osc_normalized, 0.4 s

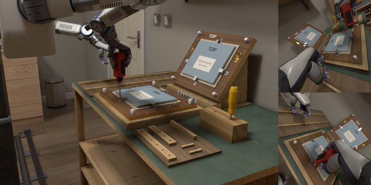R 404 5 216, -1 -2 -100, 91 42 -2, 35, tips 15 23 124, 20 73 125, 4 73 125, -13 73 122, -27 68 110. L 468 270 161, 9 -24 -97, -63 74 -24, 5, tips 17 -33 106, 18 -61 108, 6 -43 74, -9 -40 65, -22 -39 59. Base. Camera -81 -1177 493, 43 85 -30, 89 -45 0

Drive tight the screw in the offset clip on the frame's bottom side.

[0.003, 0.002, -0.007, 0.000, 0.000, 0.000, 0.57, 0.000, 0.000, 0.000, 0.000, 0.000, 0.000, 0.000, 0.000, 0.000, 0.000, 0.000, 0.000, 0.000, 0.000, 0.000, 0.000, 0.000, 0.000, 0.000, 0.000, 0.000, 0.90, 0.000, 0.000, 0.000, 0.000, 0.000, 0.000, 0.000, 0.000, 0.000, 0.000, 0.000, 0.000, 0.000, 0.000, 0.000, 0.000, 0.000, 0.000]
